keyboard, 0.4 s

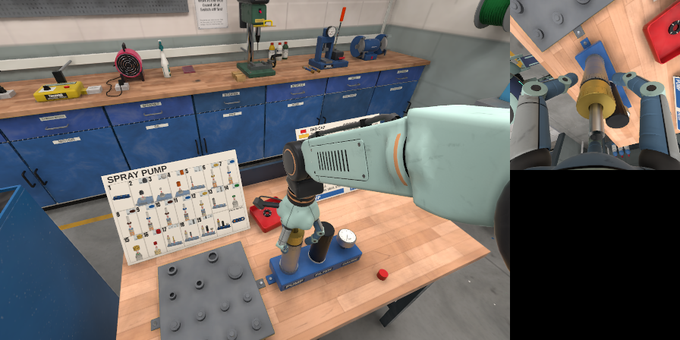R 97 497 345, 0 100 1, 63 -1 78, 59, tips 0 -37 147, 33 18 147, -32 18 146. Base. Camera 669, 0 62 78, 100 0 0

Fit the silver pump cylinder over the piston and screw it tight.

> q46
